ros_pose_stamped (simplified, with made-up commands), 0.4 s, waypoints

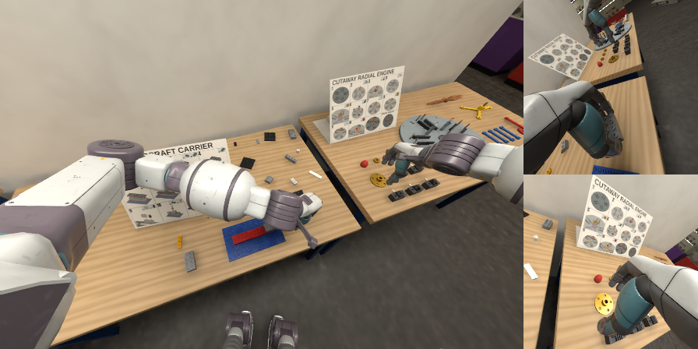R 625 -421 170, 0 -1 -100, 99 -15 0, 75, tips 22 10 153, 30 106 154, 6 106 154. L 422 -109 100, 0 -1 -100, -78 62 -1, 57, tips 21 -18 153, 30 -96 154, 6 -97 154. Base. Camera 149 9 734, 58 7 -81, 12 -99 0
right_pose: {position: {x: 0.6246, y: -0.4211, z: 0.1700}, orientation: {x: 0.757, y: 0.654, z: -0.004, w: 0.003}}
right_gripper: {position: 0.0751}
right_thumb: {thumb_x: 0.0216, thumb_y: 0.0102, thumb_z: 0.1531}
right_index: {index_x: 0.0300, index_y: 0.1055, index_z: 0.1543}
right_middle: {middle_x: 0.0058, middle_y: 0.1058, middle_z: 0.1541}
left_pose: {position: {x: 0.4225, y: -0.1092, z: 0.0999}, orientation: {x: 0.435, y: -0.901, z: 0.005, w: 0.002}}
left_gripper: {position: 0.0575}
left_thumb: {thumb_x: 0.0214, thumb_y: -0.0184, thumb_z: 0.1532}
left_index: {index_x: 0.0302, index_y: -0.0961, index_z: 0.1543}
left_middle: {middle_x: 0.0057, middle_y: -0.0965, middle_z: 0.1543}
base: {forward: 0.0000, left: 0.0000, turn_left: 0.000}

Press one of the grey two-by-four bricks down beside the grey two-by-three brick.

right_pose: {position: {x: 0.6368, y: -0.4303, z: 0.1527}, orientation: {x: 0.708, y: 0.707, z: -0.002, w: 0.002}}
right_gripper: {position: 0.0753}
right_thumb: {thumb_x: 0.0217, thumb_y: 0.0105, thumb_z: 0.1530}
right_index: {index_x: 0.0299, index_y: 0.1054, index_z: 0.1543}
right_middle: {middle_x: 0.0058, middle_y: 0.1052, middle_z: 0.1541}
left_pose: {position: {x: 0.4092, y: -0.0527, z: 0.1366}, orientation: {x: 0.597, y: -0.802, z: 0.001, w: -0.003}}
left_gripper: {position: 0.0427}
left_thumb: {thumb_x: 0.0236, thumb_y: -0.0482, thumb_z: 0.1472}
left_index: {index_x: 0.0299, index_y: -0.0764, index_z: 0.1504}
left_middle: {middle_x: 0.0058, middle_y: -0.0858, middle_z: 0.1521}
base: {forward: 0.0001, left: 0.0000, turn_left: 0.000}
